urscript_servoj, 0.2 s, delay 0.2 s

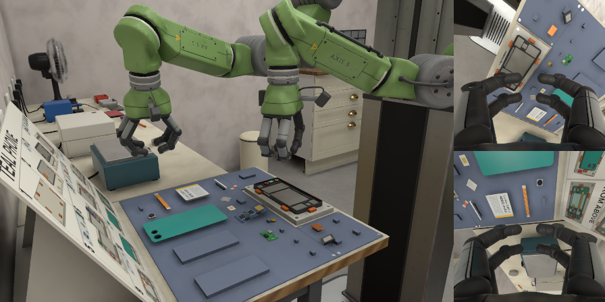R joints -12 23 53 32 108 146 134, 603 -138 127, -3 -22 -98, 100 -8 -1, 20, tips 18 -18 131, 18 18 131, -18 18 131, -18 -18 131. L joints -28 -38 90 66 108 162 -12, 378 37 121, -1 -1 -100, 85 53 -1, 22, tips 18 19 131, 18 -19 131, -18 -19 131, -18 19 130. Torso joints 711. Base. Camera 788 562 359, -45 -84 -32, -88 48 -4
servoj([-0.2137, 0.4064, 0.9196, 0.5604, 1.8924, 2.5528, 2.3361]) # right
rq_move(215) # right
set_thumb([0.018, -0.018, 0.131]) # right
set_index([0.018, 0.018, 0.131]) # right
set_middle([-0.018, 0.018, 0.131]) # right
set_ring([-0.018, -0.018, 0.131]) # right
servoj([-0.4901, -0.6717, 1.5652, 1.1545, 1.8886, 2.8268, -0.2062]) # left
rq_move(210) # left
set_thumb([0.018, 0.019, 0.131]) # left
set_index([0.018, -0.019, 0.131]) # left
set_middle([-0.018, -0.019, 0.131]) # left
set_ring([-0.018, 0.019, 0.130]) # left
set_torso([0.711])
set_base([0.000, 0.000, 0.0000])

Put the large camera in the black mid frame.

servoj([-0.2709, 0.6400, 0.4416, 0.6270, 2.1485, 2.2209, 2.6704]) # right
servoj([-0.1608, -0.7191, 1.6816, 1.0338, 1.8224, 2.8709, -0.1286]) # left
rq_move(211) # left
set_thumb([0.018, 0.019, 0.130]) # left
set_middle([-0.018, -0.019, 0.130]) # left
set_ring([-0.018, 0.018, 0.130]) # left
set_torso([0.707])
set_base([0.000, 0.000, 0.0001])
